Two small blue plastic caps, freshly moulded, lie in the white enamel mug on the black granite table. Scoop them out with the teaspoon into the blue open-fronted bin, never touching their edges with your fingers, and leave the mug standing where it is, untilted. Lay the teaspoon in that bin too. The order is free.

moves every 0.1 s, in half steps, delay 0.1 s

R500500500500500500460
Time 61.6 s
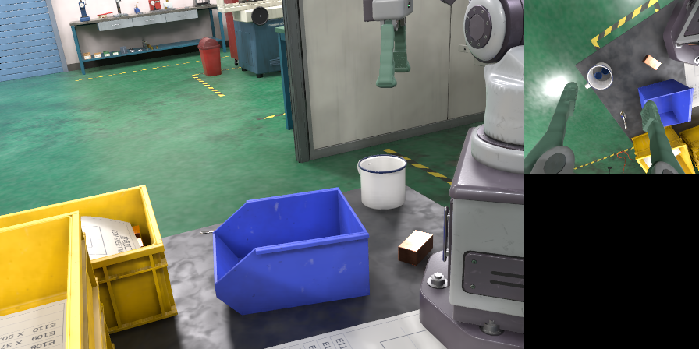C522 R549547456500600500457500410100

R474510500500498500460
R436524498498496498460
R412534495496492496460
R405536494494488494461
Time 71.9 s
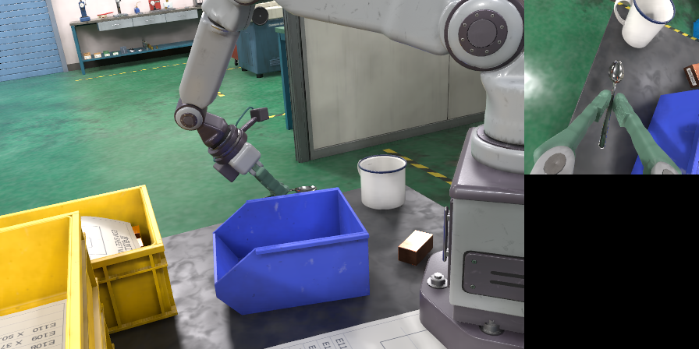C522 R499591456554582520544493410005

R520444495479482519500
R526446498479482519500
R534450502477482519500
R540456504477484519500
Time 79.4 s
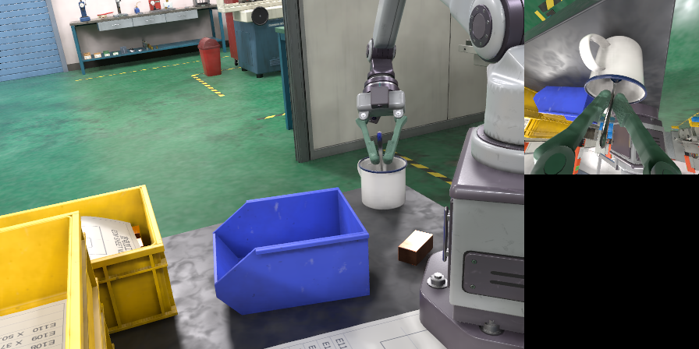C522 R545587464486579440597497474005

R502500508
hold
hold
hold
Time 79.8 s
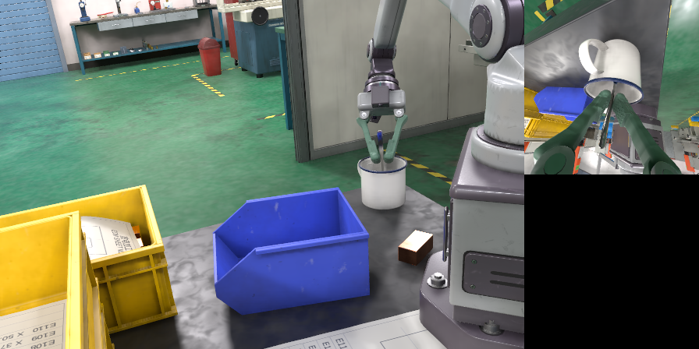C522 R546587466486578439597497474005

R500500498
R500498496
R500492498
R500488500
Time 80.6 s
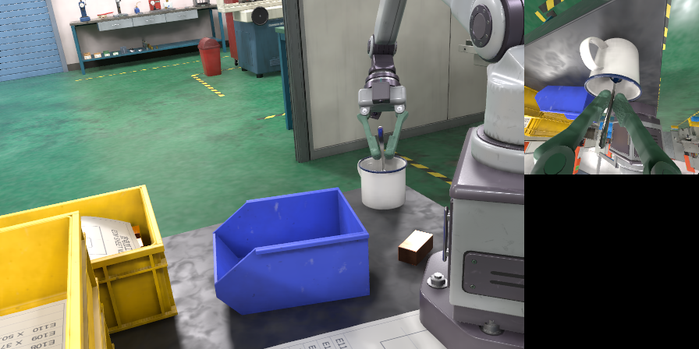C522 R546585466486579440597497474005

R500500500
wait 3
R500502500
R500504500
R500504500
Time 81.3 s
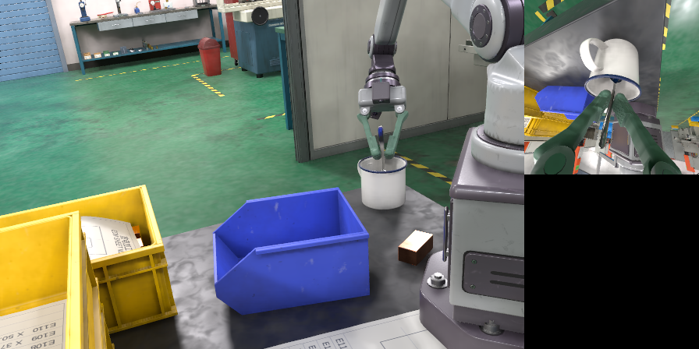C522 R546585466487579440597497474005

hold
R500502500
R500504500
R500500500
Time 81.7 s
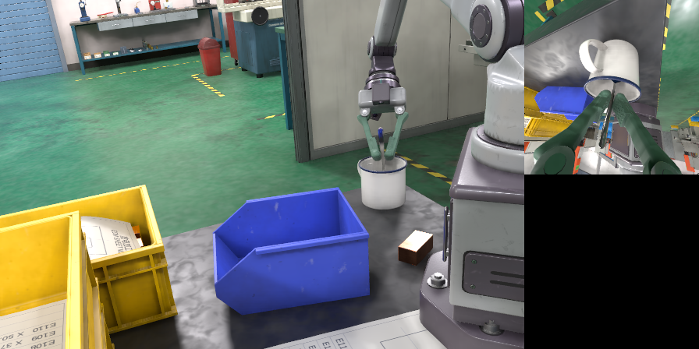C522 R546586466486578439597497474005

hold
hold
hold
hold
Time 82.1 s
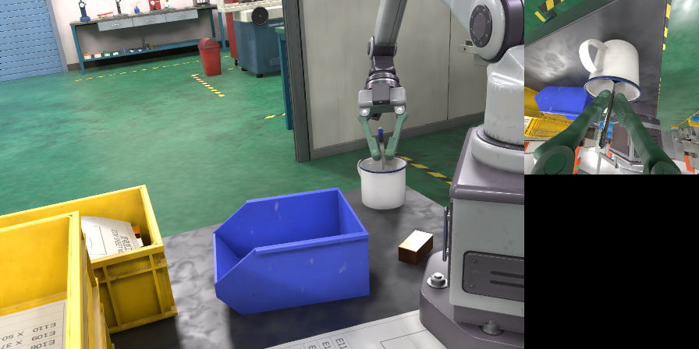C522 R546586466487579440597497474005

hold
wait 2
R498502498
R498502496
R498502494
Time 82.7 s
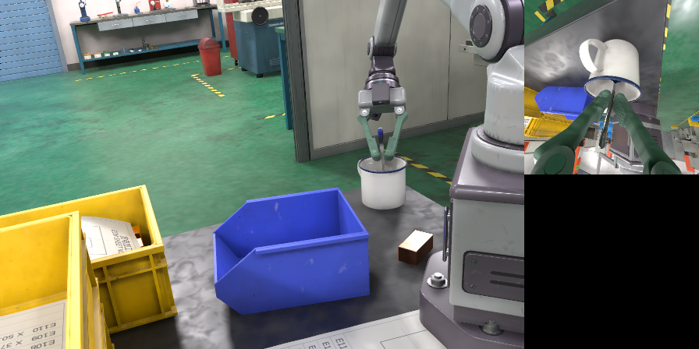C522 R546586466487578440597497474005

R498502494
R498502494
R498502494
hold
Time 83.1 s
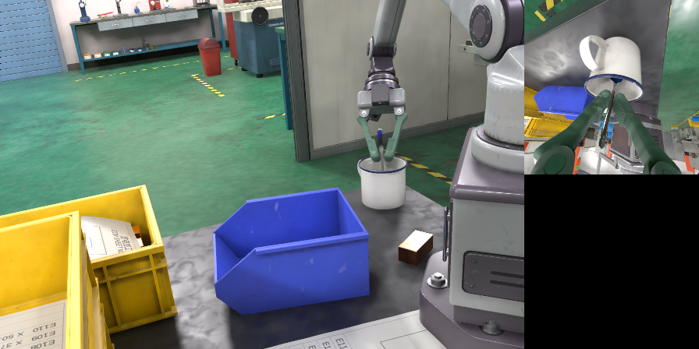C522 R546586465486578440597497474005

R500504498
R500504498
R500504498
R500504500
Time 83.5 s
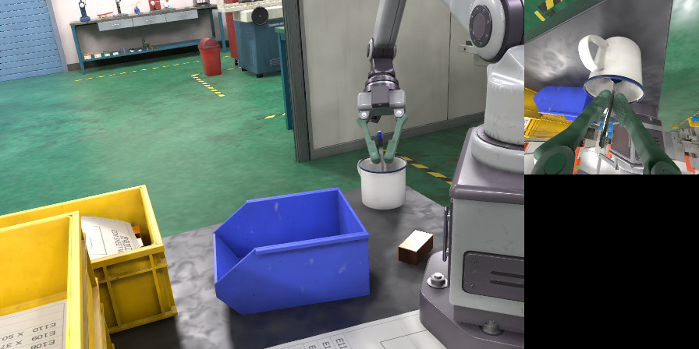C522 R546587465486579440597497474005

R500504502
R502504504
R502504506
hold
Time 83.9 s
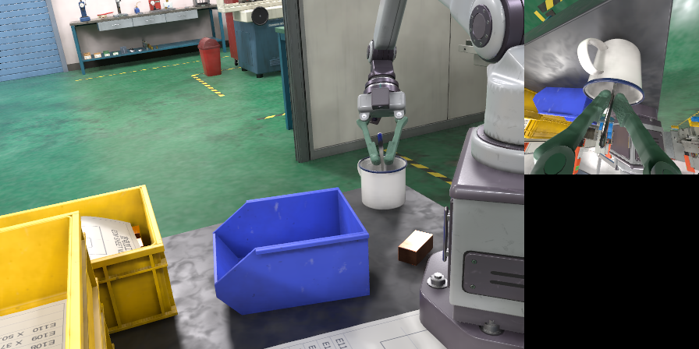C522 R546588465486578440597497474005

hold
hold
R500502498506500498500
R498502496514500495500
R498504496516500493500
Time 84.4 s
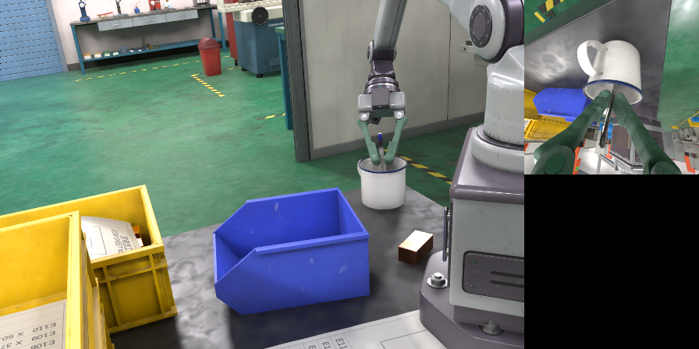C522 R546588465487579441597497474005

R498504496516500493500
R500504496516502493500
R500504498516502495500
R500502502512500495500
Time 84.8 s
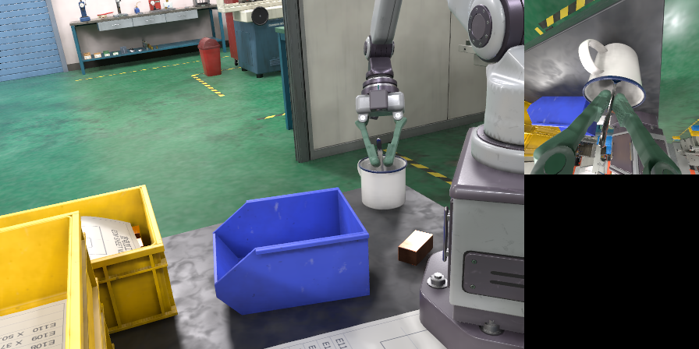C522 R545589464491587451596495473005

R500500504
R500498504502500500500
hold
R500498496498500500500
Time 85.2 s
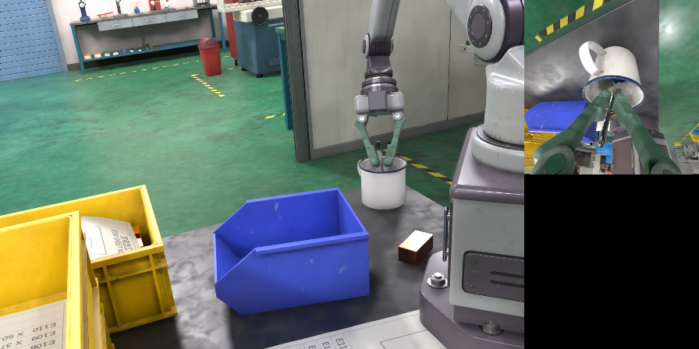C522 R545589465492589456596495473005

R498498492
R498500492498500500500
R498500492
R498500494
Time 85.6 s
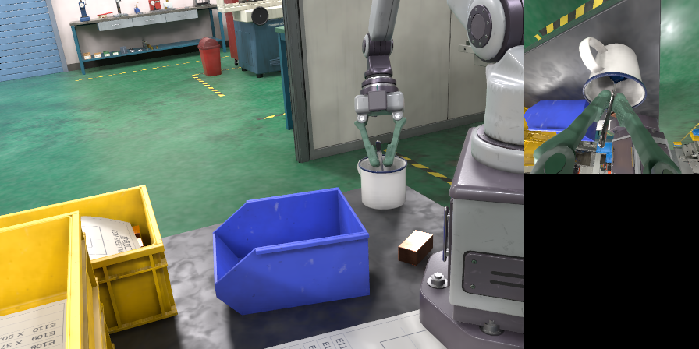C522 R545589464492589455596495473005

hold
hold
hold
R500504502498500502500
R500506502
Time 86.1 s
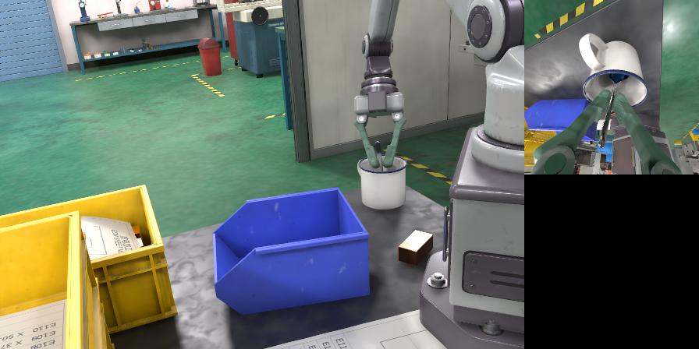C522 R545589463492589455596495473005

R500506502
R500502502
R502500506
R505500510
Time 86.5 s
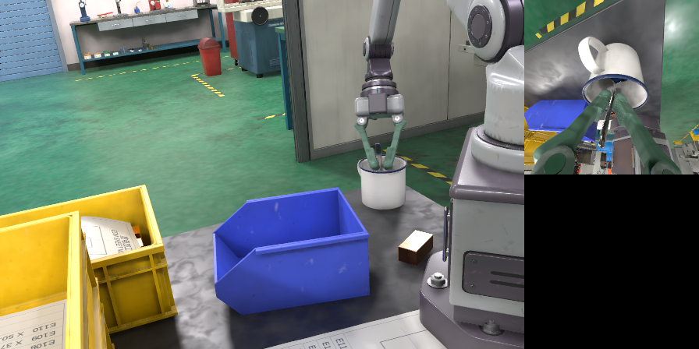C522 R545590464491588454596495473005

R505500510
R502500508504500498500
R502502504506500496500
R500502502508500496500
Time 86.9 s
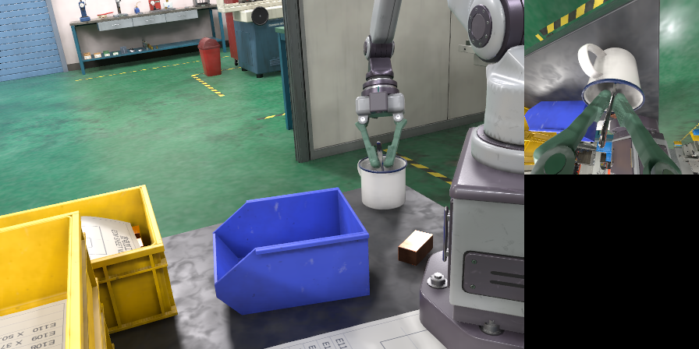C522 R546590466492589455596495473005

R500504500512500495500
R498504496518500493500
R498504494520500493500
R498504494518500493500
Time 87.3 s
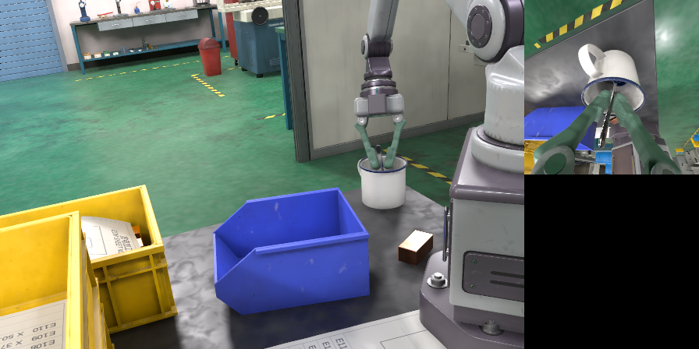C522 R546590465496593463596494472005

R498504496512500495500
hold
hold
hold
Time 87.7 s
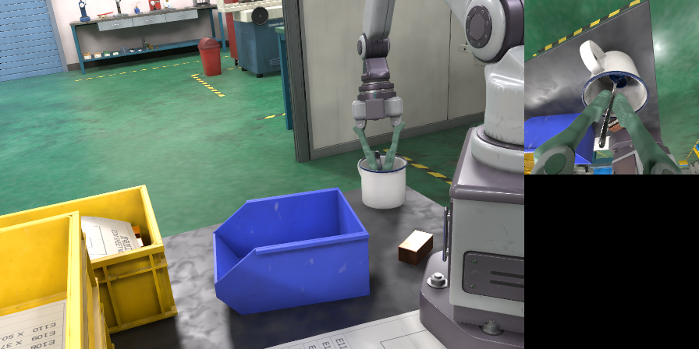C522 R545591464499596472596493472005

R502500500504500498500
R502502502506500498500
hold
R500500500502500500500
hold
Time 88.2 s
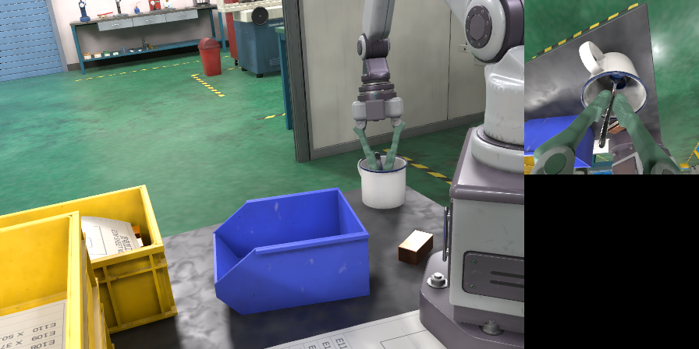C522 R545591465500597474596493471005

hold
R500492498508500496500
R498484496514500493500
R496480494518500493500
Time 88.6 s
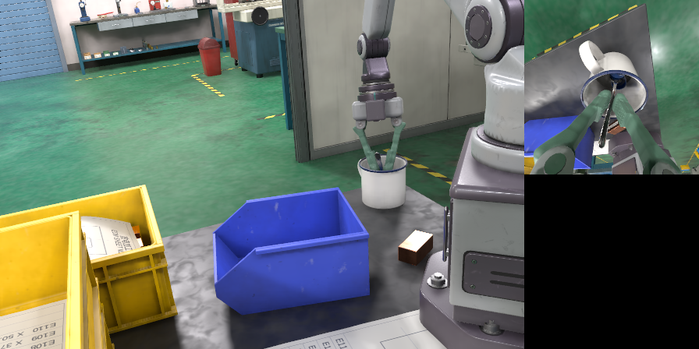C522 R545591464501597477595492471005

R498482494518500493500
R498486494518500493500
R498488494517500491500
R498490494515500491500
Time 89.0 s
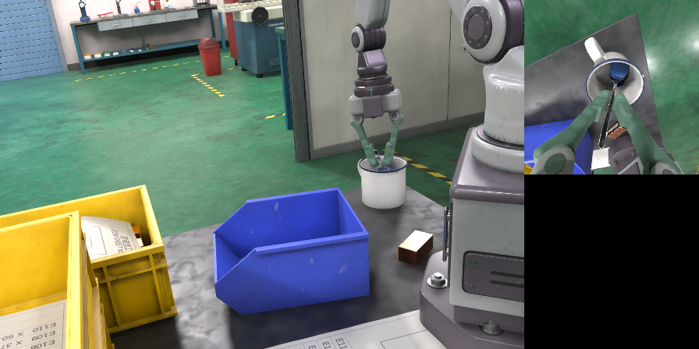C522 R545587463506599490595491470005

R498494496514500493500
R500496496512500495500
R500496496512500497500
R498496496510500497500
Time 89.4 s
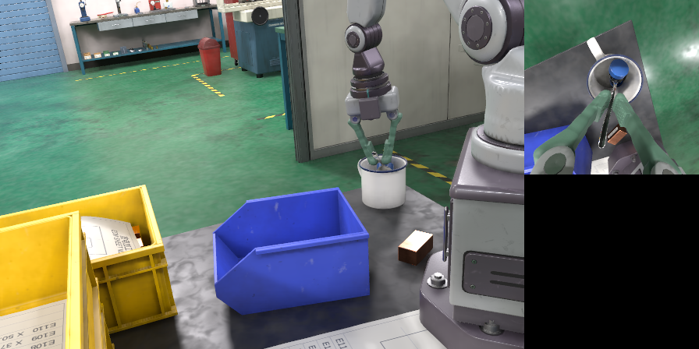C522 R545586462511599501595490469005

R498496498508500496500
R500496498508500496500
R500498498506500498500
hold
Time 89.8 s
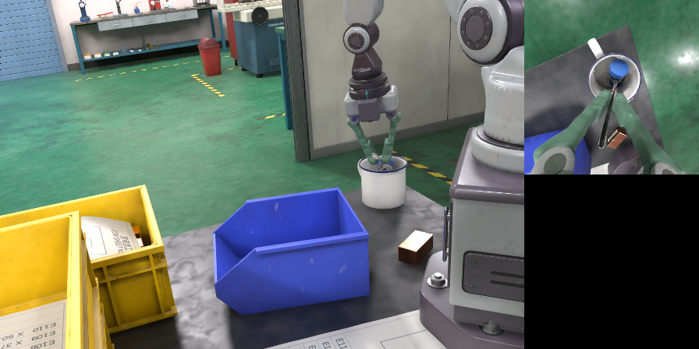C522 R544585461514599508594489469005

R500500500
hold
R500500500502500500500
hold
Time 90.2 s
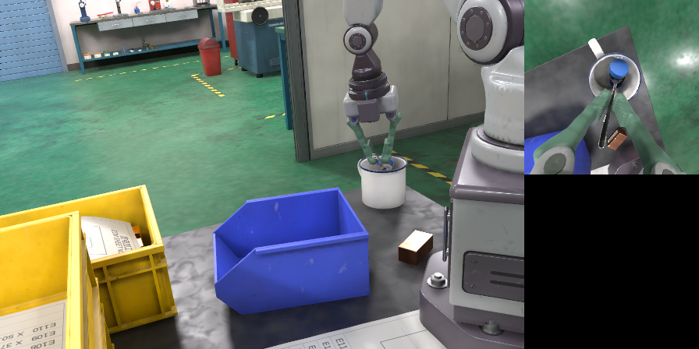C522 R544585461514599509594490469005

hold
hold
R500500500502500498500
R498500500504500498500
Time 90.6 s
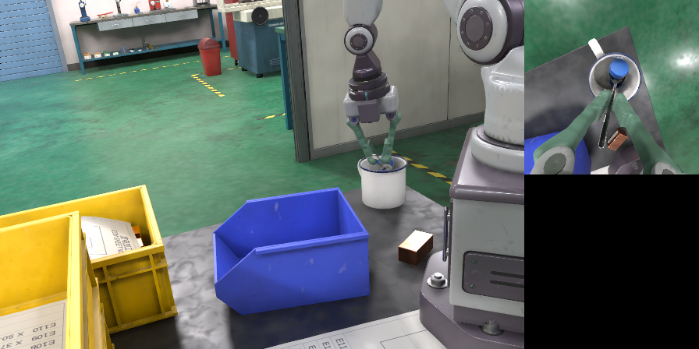C522 R544585461514599510594490469005

R498498498506500498500
R500498498506500498500
R500500498506500498500
R500500498506500498500
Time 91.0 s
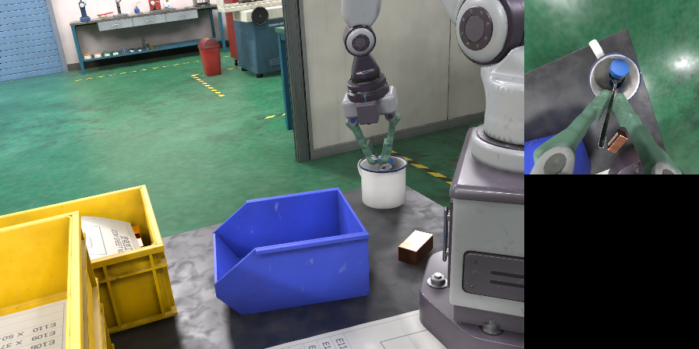C522 R544584461516598513594489468005

R500500498506500498500
R500500498508502498500
R500500496508502498500
R498500498508500498500
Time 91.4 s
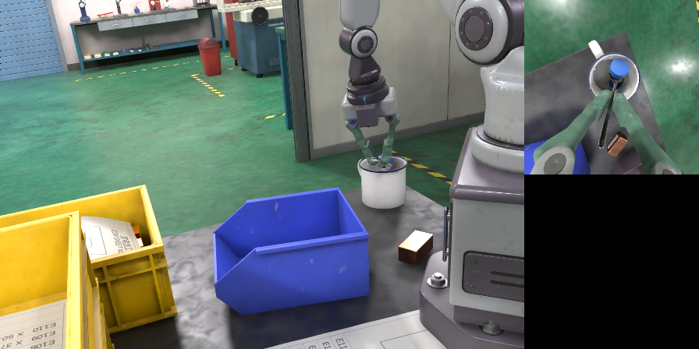C522 R544584461517597518594489467005

R500500498508500498500
R500500496508500498500
R500500496510500495500
R498500498514500495500
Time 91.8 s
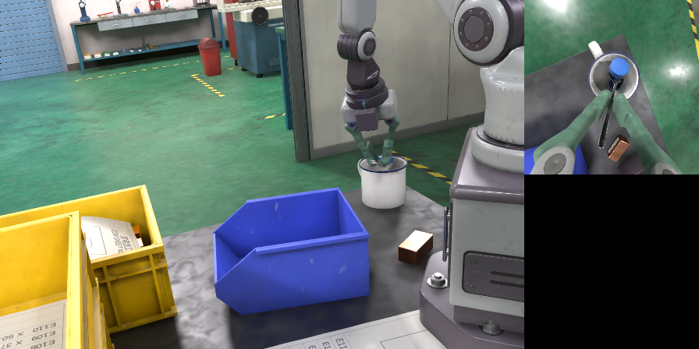C522 R544584460519595524594489467005

R498498498516500495500
R498498496518502495500
R498500496518502495500
R500500496520500495500
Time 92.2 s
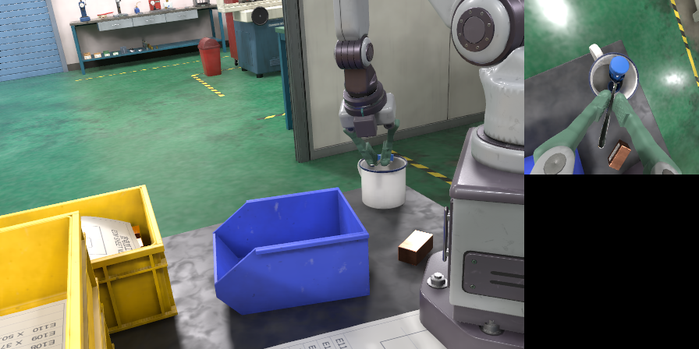C522 R543584459523591534593490465005

R500498498520500495500
R498498498520500495500
R498498498520502493500
R500496498520502493500
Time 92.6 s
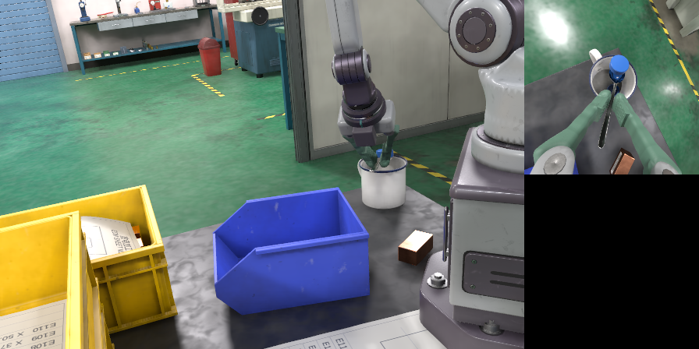C522 R543584459526584547593491464005

R500492498520500493500
R500488500518500495500
R500492500
R500498500504500498500
